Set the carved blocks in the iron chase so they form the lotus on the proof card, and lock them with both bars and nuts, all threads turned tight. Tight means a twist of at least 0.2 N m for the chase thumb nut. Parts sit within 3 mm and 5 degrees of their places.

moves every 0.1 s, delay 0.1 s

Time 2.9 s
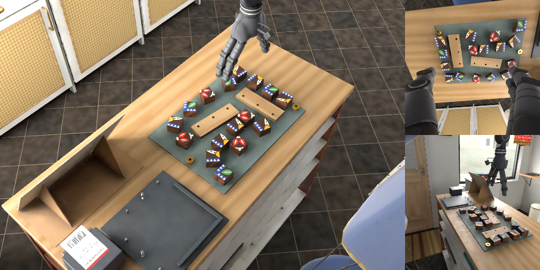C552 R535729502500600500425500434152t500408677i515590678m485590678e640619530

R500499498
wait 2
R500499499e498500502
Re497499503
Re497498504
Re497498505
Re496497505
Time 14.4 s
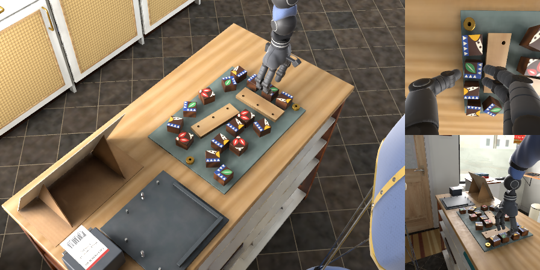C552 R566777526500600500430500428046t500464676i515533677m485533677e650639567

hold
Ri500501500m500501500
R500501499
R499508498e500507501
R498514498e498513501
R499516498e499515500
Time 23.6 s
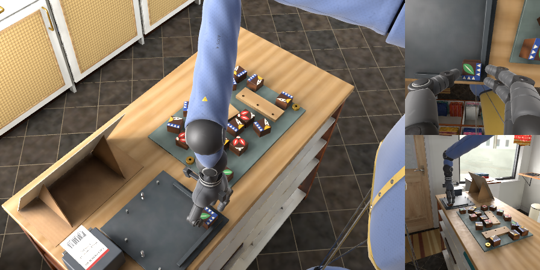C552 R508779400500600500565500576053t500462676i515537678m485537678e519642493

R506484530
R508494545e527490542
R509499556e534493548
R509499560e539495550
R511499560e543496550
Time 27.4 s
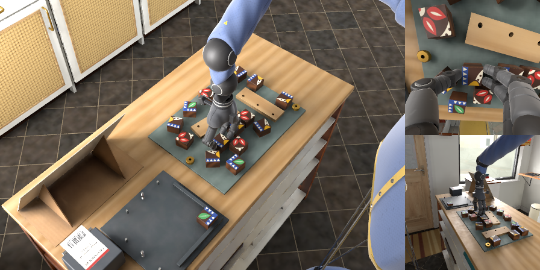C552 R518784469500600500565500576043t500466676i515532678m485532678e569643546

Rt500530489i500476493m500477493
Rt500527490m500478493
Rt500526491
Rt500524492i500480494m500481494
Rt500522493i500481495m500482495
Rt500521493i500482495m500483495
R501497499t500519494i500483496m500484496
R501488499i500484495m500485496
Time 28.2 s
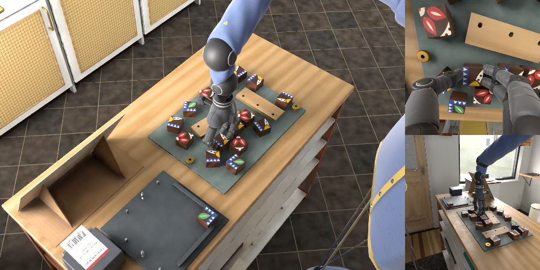C552 R518784469500600500565500576039t500469675i515530678m485530677e569643546

R501478499500501500500t500518494e504486502
R500468497500503500500t500518495i500485496e505481502
R499465494500507500500t500517495m500486496e504481501
R498476487500516500500e497491497
R494487481500526500500e488500492
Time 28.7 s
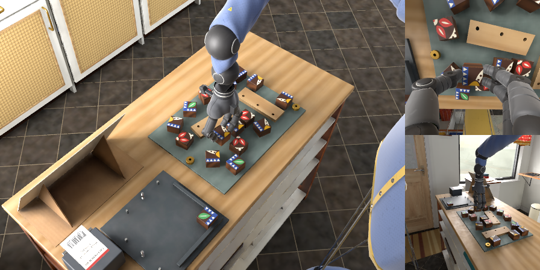C552 R518771467499600500571501571039t500469676i515530678m485530678e570635547

R492497474500535499500e480506488
R491499471500540499500e478507487
R491499469500542500500e478509486
R492499469500542500500e479512485
R493499469500542500500t500516495i500486496m500487497e479512484
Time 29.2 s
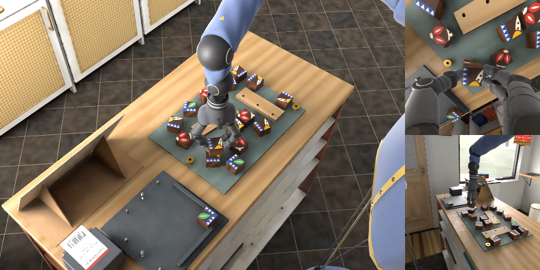C552 R513770454500600500600500510039t500469676i515530678m485530678e560637540

R492498469500543500500
R491497470500542501500
R492499470500542500500
R492499469499543500500e479510481
R491499468499543500500e480507481
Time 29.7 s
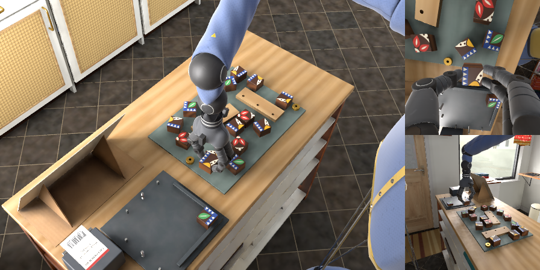C552 R509770439500600500581500442039t500469676i515530678m485530678e548643530

R492499469500542500500
R493499469500542500500m500488497
R491498469500543501500
R492499470500543500500e483511480
R492499470500542500500e483509479
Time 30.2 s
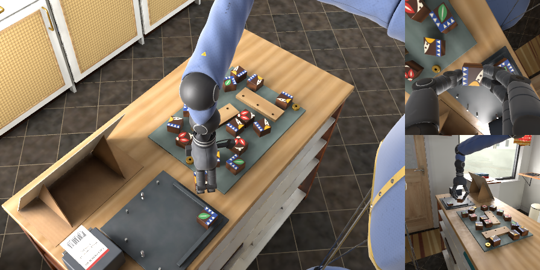C552 R503770422500600500507500400039t500469676i515530678m485530678e537648518

R492498471500540500500e480492474
R492499473500537501500
R493499475500533501500
R497506483499524500500e487487482
R498511490499514500500
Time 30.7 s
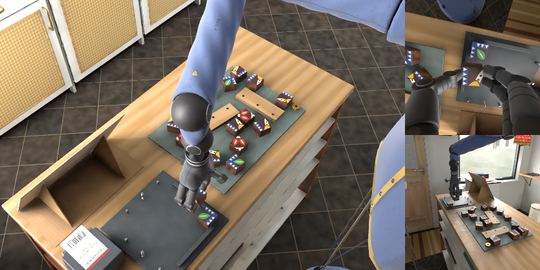C552 R499771408500600500442500419039t500469676i515530678m485530678e527649506

R499508496500506501500
R501504498
hold
hold
hold
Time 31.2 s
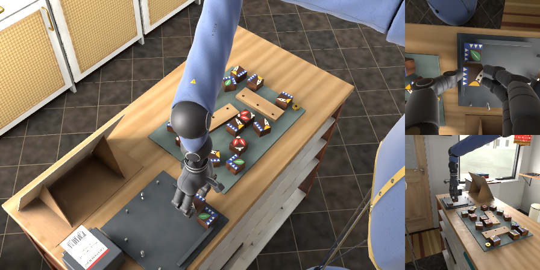C552 R499774406500600500435500424039t500469676i515530678m485530678e524646501

hold
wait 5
R500505499
R499512498
R500517498
R500517499
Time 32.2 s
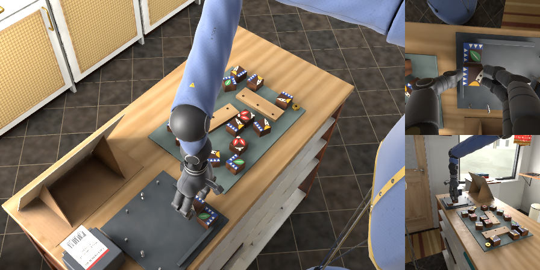C552 R498778406500600500435500424039t500469676i515530678m485530678e524648501

R500514499500500500500
R501510499
R502505499
R503501499
R504499499
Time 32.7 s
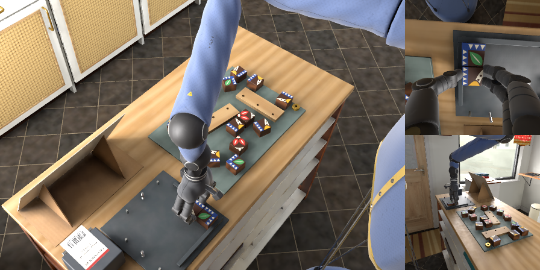C552 R499784406500600500435500424039t500469676i515530678m485530678e524653500

R504499499
hold
R502500499t500512497i500490497m500491498
Rt500504499i500496499m500497499
Rt500499500i500501500m500501500
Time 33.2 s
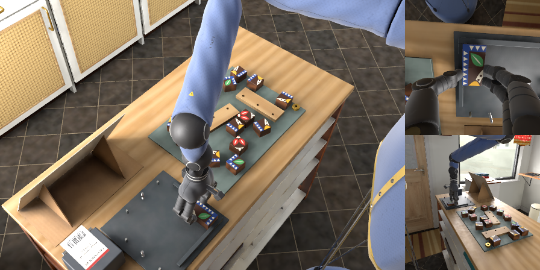C552 R499784406500600500435500424039t500469676i515530678m485531678e524654501

Rt500498500i500502500m500502500
Rt500497500i500503500m500503500
Rt500496500i500503500m500503500
Ri500503500m500503500
hold
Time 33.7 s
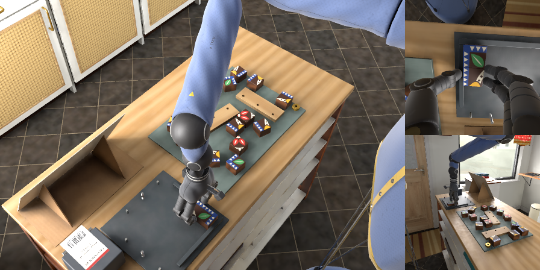C552 R500784406500600500435500424047t500465676i515534678m485535678e524654501

Rt500498500
Rt500498501i500501500
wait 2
R500488499e500490501
R499478500
R498473505500499500500
R497475514500498500500
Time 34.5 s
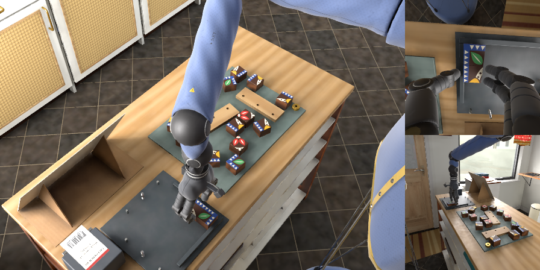C552 R499780407500600500435500424052t500462677i515537678m485537678e524650501

R493483530500495500500
R490494544500493499500e522491532
R488499554500493499500e527491535
R487499557500492500500e529491535
R487499559501491500500e529493533
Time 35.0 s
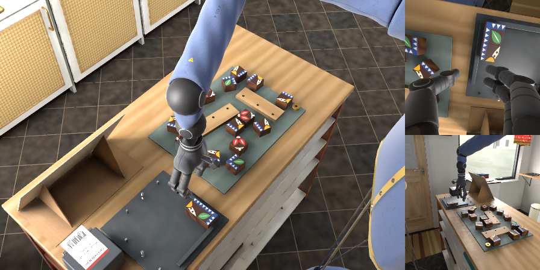C552 R495773425500600500443500418053t500462677i515537678m485537678e534642515

R486497560501491500500e529491531
R487500559501492500500e528495528
R486498560501492501500e528495526
R487499559500491501500e527497523
R487498558500492500500e523495519
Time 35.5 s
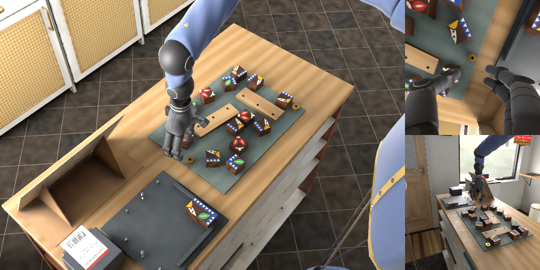C552 R487773458500600500457500410053t500462677i515537678m485537678e549638531

R488498555501492500500e520496516
R489499546501493501500e515497512
R493506532501496500500
R496509517501498500500
R499509506
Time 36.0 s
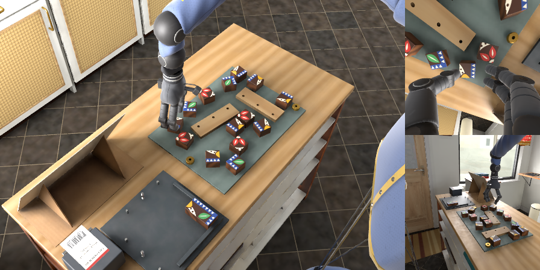C552 R481774485500600499469499405053t500462677i515537678m485537678e559636539

R500503501
R501500499
hold
hold
R499507500
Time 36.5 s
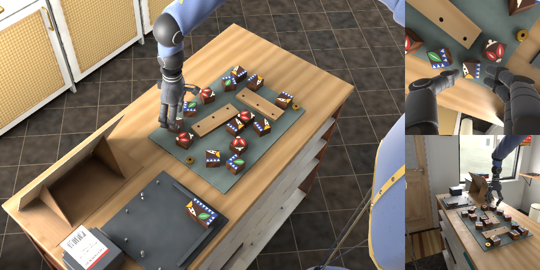C552 R481777487500600500470500405053t500462677i515537678m485537678e559638539

R497516502
R498519501
R500515500
R501507499
R501501498
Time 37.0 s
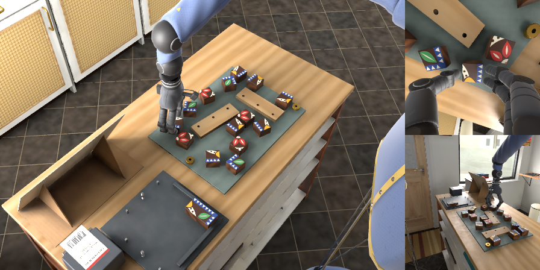C552 R480785488501600500470500405053t500462677i515537678m485537678e557642538

hold
Rt500505500i500496500m500496500
Ri500495500m500495500
Rt500505500m500495500
Rt500504500i500495500m500496500
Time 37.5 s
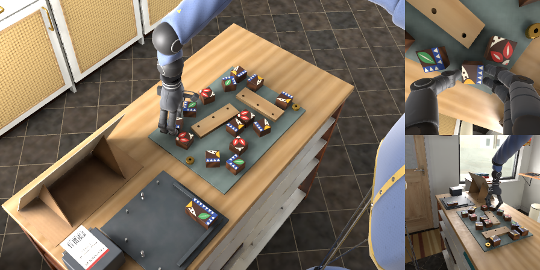C552 R480785488500600500470500405046t500465677i515534678m485534678e557643538

Rt500509498i500495499m500494499
Rt500519494i500487497m500486496
Rt500525491i500482495m500481494
Rt500520493i500485495m500484495
Rt500518494i500485496m500484496
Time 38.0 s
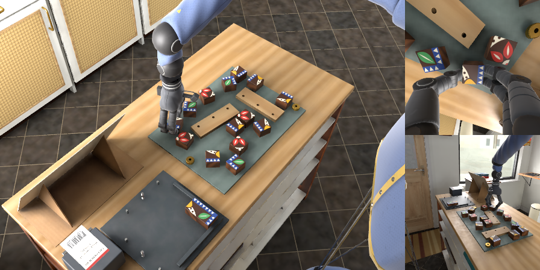C552 R480785488500600500470500405039t500470676i515531678m485531678e557643538

Rt500516495i500487496m500486496
Rt500515496i500488497m500487497
R501496499t500514496
R501488499i500489497m500488497
R500478499t500514496e502488501
R501468497500499500500t500513496m500489497e504483502
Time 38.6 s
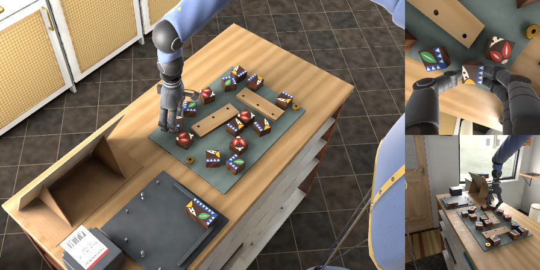C552 R480782488500600500470500405039t500469676i515531678m485531678e558642539

R502465492500497500500e504482502
R504473481500494500500i500490498e497486497
R506486468500489500500e489492491
R509495453500485499500e482498486
R511498444500482499500e477500481
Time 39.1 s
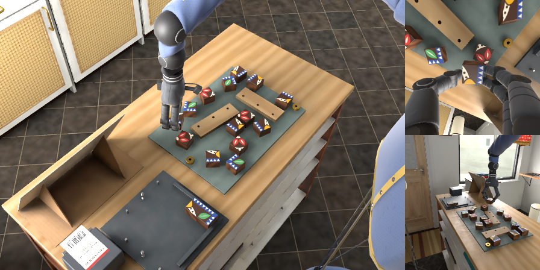C552 R482770478499600500482500402039t500469676i515531678m485531678e557633538

R511498440500480500500e474499477
R512499440500479500500e473500475
R512497439500479500500e471500472
R512498440500480500500t500512497e472501472
R512499439500480500500e471502469
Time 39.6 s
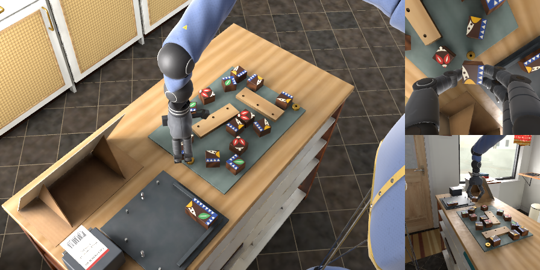C552 R487770449500600500516500401039t500469676i515531678m485531678e543632525

R512500440500480500500e471503466
R512499440499480499500e472501465
R513499440499480499500i500491498m500490498e472502461
R512498439500480500500e472502459
R512499440500480500500e474503458
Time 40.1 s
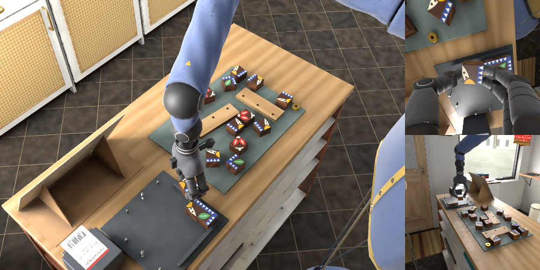C552 R494770414500600500555500416040t500469676i515531678m485531678e527631505

R510498447499482500500t500511497m500491498e479502462
R509501456499485500500e483503467
R507507471500491500500i500492498e488508477
R504512484500495500500
R501509493
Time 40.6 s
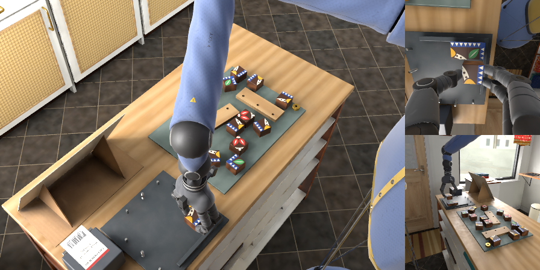C552 R498772392500600500574500433040t500469676i515531678m485531678e515633484

hold
R501499499
hold
hold
hold
hold
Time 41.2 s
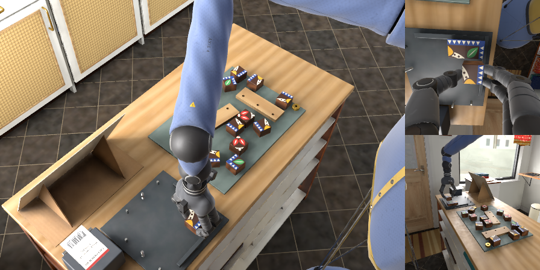C552 R498774391500600500575500434040t500469676i515531678m485531678e515635483

hold
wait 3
R501505498
R502512498
R502517498500499500500
R501518498
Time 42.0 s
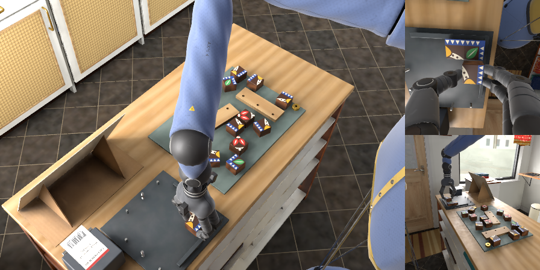C552 R499778391500600500576500434040t500469676i515531678m485531678e514637483

R500515499
R501511500
R502506500
R504502499
R504499499
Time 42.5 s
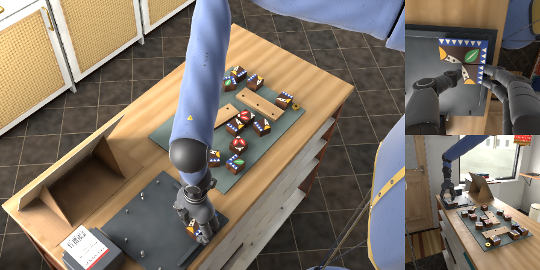C552 R499785391500600500576500435040t500469676i515531678m485531678e514643482

R504499499
hold
R502500499t500508498i500494498m500493498
Rt500503500i500498500m500498500
Rt500499500i500501500m500501500
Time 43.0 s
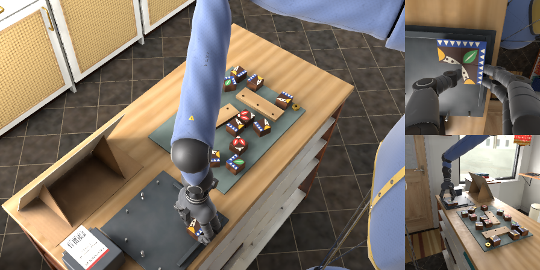C552 R500785390500600500576500435040t500468677i515531678m485531678e514643482

Rt500498500i500503500m500503500
Rt500498499i500504500m500504500
Rt500497499i500505500m500505500
Rt500496499i500506500m500506500
Rt500497500i500505500m500505500
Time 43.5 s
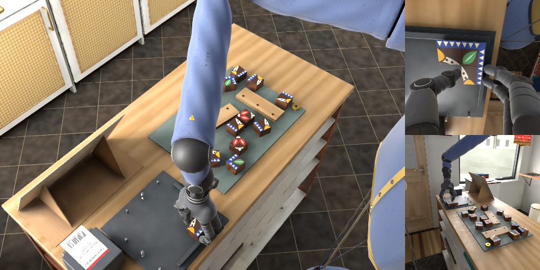C552 R500785391500600499576500435047t500465676i515534678m485534678e514643482

Ri500502500m500502500
hold
Ri500499500m500499500
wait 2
R500489499e500490499
R500478500
R502472504500502500500
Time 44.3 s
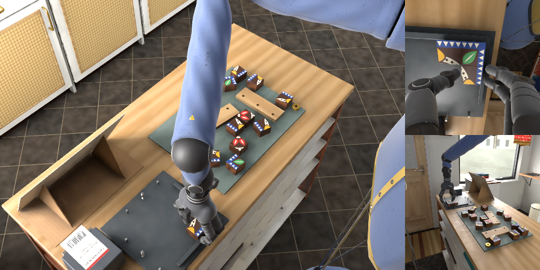C552 R500783391500600500576500435053t500462676i515537678m485537678e514642482

R508474511500505500500
R516483524500509500500
R524494536500513500500e520497538
R529499546500516499500e526499546
R531499549500517499500e531500550
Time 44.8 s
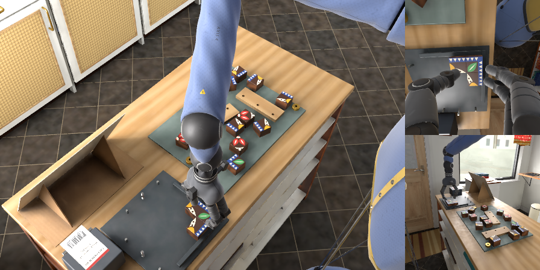C552 R504773399499600499569500428053t500462676i515537678m485537678e520634494

R533500551501518500500
R534499550501518500500
R533499550500518499500e543500551
R533499551500518499500
R533499552501518499500
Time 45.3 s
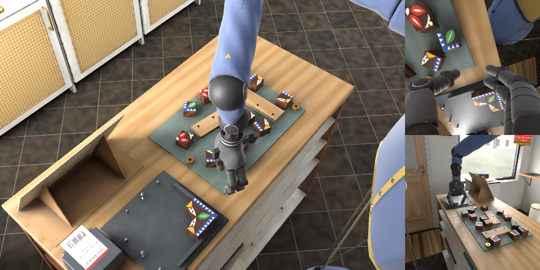C552 R521773426499600499542500409053t500462676i515537678m485537678e540635522

R533499552501518499500e555501547
R533499551500518500500e560500545
R533499551500518500500e566502544
R533499551501518500500e569502541
R534499551501518499500e571502536
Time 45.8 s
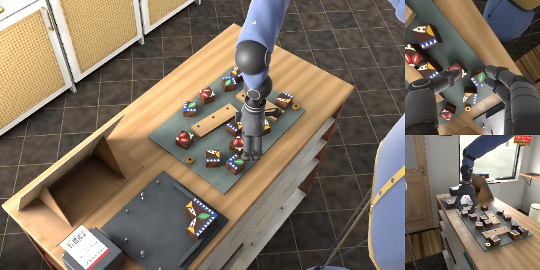C552 R539773454499600499509499400053t500462676i515537678m485537678e571635547

R532498550501518499500e574503532
R531499549501518500500e578505528
R532499549501517500500e582505524
R531499549500517500500e580505517
R532499549501517499500
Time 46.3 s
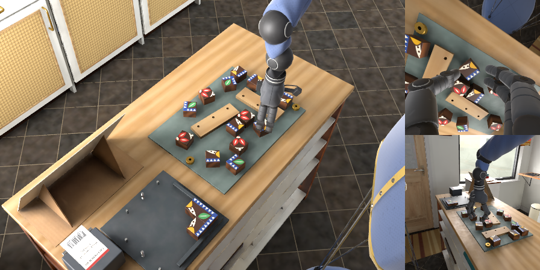C552 R558773485499600500472499404053t500462676i515537678m485537678e612636564

R531499549501517499500
R530499547501517500500
R528499542501515500500
R521503530501511499500
R512509518501507499500
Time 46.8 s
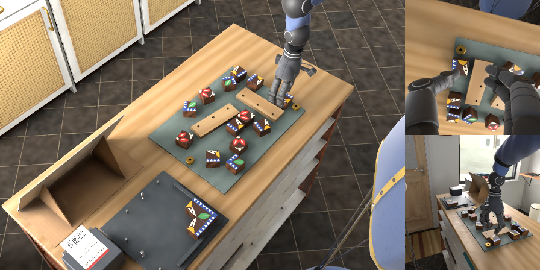C552 R574773511499600499444499417053t500462676i515537678m485537678e654642567

R504509507
R501505502501501500500
R501501500
hold
hold
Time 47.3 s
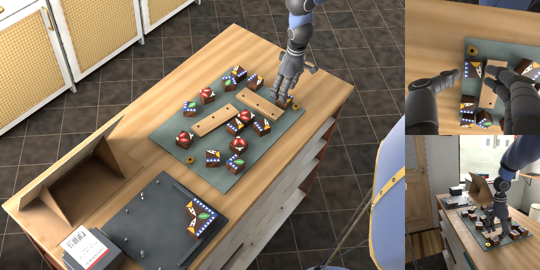C552 R577777517500600500439500421053t500462676i515537678m485537678e660645566

hold
R500506498
R500514497
R500515497
R500512498
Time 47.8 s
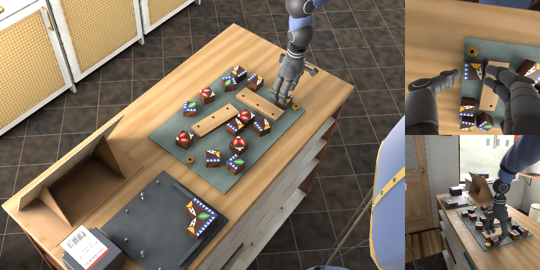C552 R577781516500600500439500421053t500462676i515537678m485537678e658645567

R501507499
hold
Re513512498
Rt500504500i500496500m500496500
Rm500495500
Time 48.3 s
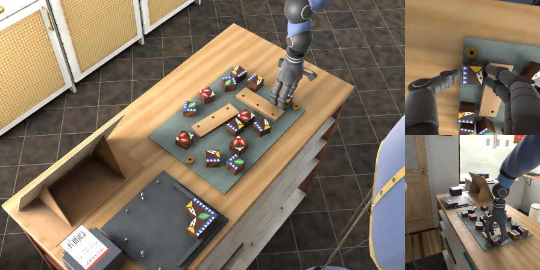C552 R577784516500600500439500421053t500462676i515537678m485537678e657647567

Rt500504500i500496500m500495500
Rt500504500i500496500m500495500
Rt500501500i500500501m500499500
Rt500508498i500494499m500494499
Rt500520494i500485496m500485496
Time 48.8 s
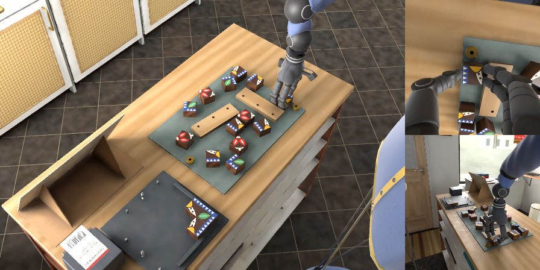C552 R577784516500600500439500421043t500466676i515532678m485532678e659649567

Rt500528489i500478493m500478493
Rt500525491i500480494m500480494
Rt500523492
Rt500521493i500482495m500481494
Rt500519494i500483495m500483495
Rt500518495i500484496
R501497498i500485496m500484496
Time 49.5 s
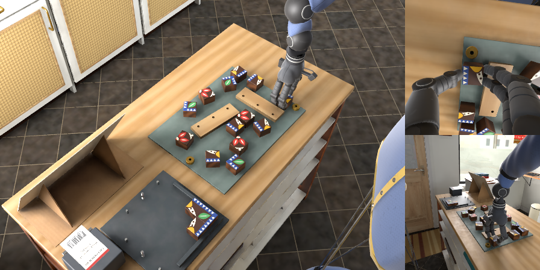C552 R577784516500600500439500421039t500469676i515531678m485530678e659649567

R501489498t500517495m500485496
R500479498i500486497
R499470498t500516495i500487497m500486496
R497466494t500515496i500488497m500487497
R489474485
